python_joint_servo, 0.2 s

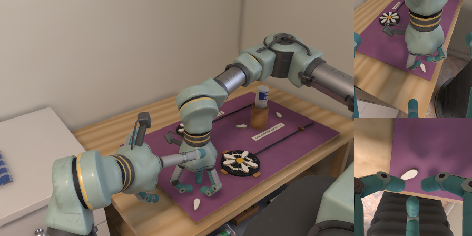R joints 102 11 -100 104 -110 96 -3, 425 19 860, 0 0 -100, -42 -91 0, 24, tips 0 -20 132, 17 10 133, -17 10 132. L joints 48 48 -15 132 -109 91 -93, 416 127 1015, 29 -83 -48, -78 -49 39, 142, tips 0 82 147, 71 -41 147, -71 -41 147. Torso joints 248. Base. Camera 11 445 1430, 64 -57 -52, -68 -73 -3
right.servo_j([1.776, 0.191, -1.743, 1.816, -1.913, 1.673, -0.054])
right.gripper.move(0.024)
right.move_thumb(0.000, -0.020, 0.132)
right.move_index(0.017, 0.010, 0.133)
right.move_middle(-0.017, 0.010, 0.132)
left.servo_j([0.831, 0.836, -0.265, 2.302, -1.909, 1.585, -1.627])
left.gripper.move(0.142)
left.move_thumb(0.000, 0.082, 0.147)
left.move_index(0.071, -0.041, 0.147)
left.move_middle(-0.071, -0.041, 0.147)
torso.move(0.248)
base.move(0.000, 0.000, 0.000)

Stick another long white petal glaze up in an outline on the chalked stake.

right.servo_j([1.774, 0.191, -1.745, 1.816, -1.916, 1.670, -0.053])
right.gripper.move(0.023)
right.move_middle(-0.016, 0.009, 0.132)
left.servo_j([0.830, 0.836, -0.264, 2.301, -1.908, 1.584, -1.629])
